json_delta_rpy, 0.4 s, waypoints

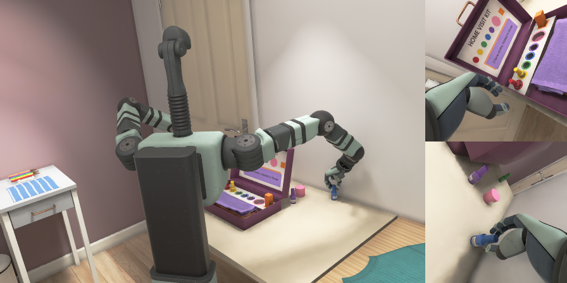R 500 -492 61, 14 -10 -99, 59 81 0, 21, tips 13 23 104, 20 57 105, 5 58 104, -9 34 55. L 520 83 153, 1 0 -100, -51 86 -1, 24, tips 13 -21 104, 20 -58 105, 5 -58 105, -9 -34 56. Base. Camera -1027 -455 798, 91 30 -30, 27 -96 -11

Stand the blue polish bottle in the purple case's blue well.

{"right": {"position": {"x": 0.4, "y": 0.6, "z": -0.8}, "rotation": {"roll": 0.0, "pitch": -0.1, "yaw": 0.0}, "grip": 0.24, "thumb": {"thumb_x": -0.3, "thumb_y": 1.0, "thumb_z": 1.0}, "index": {"index_x": -0.3, "index_y": -2.0, "index_z": 0.9}, "middle": {"middle_x": 0.0, "middle_y": -2.7, "middle_z": 1.0}, "ring": {"ring_x": 0.2, "ring_y": 0.1, "ring_z": 0.6}}, "left": {"position": {"x": -0.1, "y": 0.0, "z": 0.1}, "rotation": {"roll": 0.0, "pitch": -0.1, "yaw": 0.0}, "thumb": {"thumb_x": 0.1, "thumb_y": 0.4, "thumb_z": 0.2}, "index": {"index_x": 0.0, "index_y": -0.1, "index_z": 0.0}, "middle": {"middle_x": 0.0, "middle_y": 0.2, "middle_z": -0.5}, "ring": {"ring_x": 0.0, "ring_y": 0.0, "ring_z": 0.3}}, "base": {"forward": -0.3, "left": 0.1, "turn_left": 0.0}}
